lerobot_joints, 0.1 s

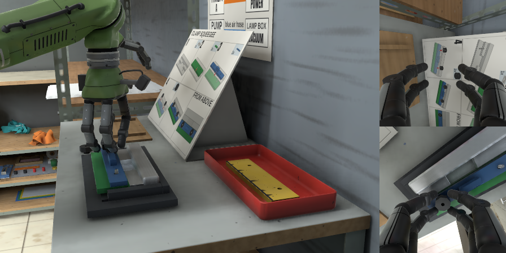R joints -23 -24 69 60 131 133 -81, 430 -48 928, 0 0 -100, -57 -82 0, 17, tips 18 -16 146, 18 17 146, -18 16 147, -18 -17 146. L joints 10 -24 45 99 153 90 -39, 559 279 1022, 69 12 -71, 72 -9 68, 55, tips 18 35 146, 18 -35 147, -18 -35 146, -18 35 147. Torso joints 794. Base. Camera 330 -816 1155, 32 91 -25, 94 -33 -2
{"right_j1.pos": -23.2, "right_j2.pos": -24.1, "right_j3.pos": 69.1, "right_j4.pos": 60.4, "right_j5.pos": 130.9, "right_j6.pos": 133.3, "right_j7.pos": -81.2, "right_grip.pos": 13, "right_thumb_x.pos": 18.4, "right_thumb_y.pos": -16.3, "right_thumb_z.pos": 146.5, "right_index_x.pos": 18.4, "right_index_y.pos": 16.6, "right_index_z.pos": 146.4, "right_middle_x.pos": -18.4, "right_middle_y.pos": 16.3, "right_middle_z.pos": 146.6, "right_ring_x.pos": -18.4, "right_ring_y.pos": -16.5, "right_ring_z.pos": 146.5, "left_j1.pos": 9.6, "left_j2.pos": -23.8, "left_j3.pos": 44.7, "left_j4.pos": 98.9, "left_j5.pos": 153.5, "left_j6.pos": 89.6, "left_j7.pos": -38.7, "left_grip.pos": 43, "left_thumb_x.pos": 18.2, "left_thumb_y.pos": 35.2, "left_thumb_z.pos": 146.3, "left_index_x.pos": 18.4, "left_index_y.pos": -35.4, "left_index_z.pos": 146.6, "left_middle_x.pos": -18.4, "left_middle_y.pos": -35.3, "left_middle_z.pos": 146.5, "left_ring_x.pos": -18.4, "left_ring_y.pos": 35.3, "left_ring_z.pos": 146.8, "t1.pos": 794.4, "forward.pos": 0.0, "left.pos": 0.0, "turn_left.pos": 0.0}

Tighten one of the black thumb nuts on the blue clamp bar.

{"right_j1.pos": -23.1, "right_j2.pos": -26.0, "right_j3.pos": 73.1, "right_j4.pos": 56.9, "right_j5.pos": 132.6, "right_j6.pos": 130.6, "right_j7.pos": -106.4, "right_grip.pos": 14, "right_thumb_x.pos": 18.6, "right_thumb_y.pos": -16.8, "right_thumb_z.pos": 146.6, "right_index_x.pos": 18.4, "right_index_y.pos": 17.0, "right_index_z.pos": 146.1, "right_middle_x.pos": -18.4, "right_middle_y.pos": 17.0, "right_middle_z.pos": 146.7, "right_ring_x.pos": -18.4, "right_ring_y.pos": -16.4, "right_ring_z.pos": 146.5, "left_j1.pos": 9.6, "left_j2.pos": -23.8, "left_j3.pos": 44.7, "left_j4.pos": 98.9, "left_j5.pos": 153.5, "left_j6.pos": 89.6, "left_j7.pos": -38.7, "left_grip.pos": 43, "left_thumb_x.pos": 18.3, "left_thumb_y.pos": 34.7, "left_thumb_z.pos": 146.4, "left_index_x.pos": 18.4, "left_index_y.pos": -35.4, "left_index_z.pos": 146.6, "left_middle_x.pos": -18.4, "left_middle_y.pos": -35.3, "left_middle_z.pos": 146.5, "left_ring_x.pos": -18.4, "left_ring_y.pos": 34.8, "left_ring_z.pos": 146.9, "t1.pos": 794.4, "forward.pos": 0.0, "left.pos": 0.0, "turn_left.pos": 0.0}
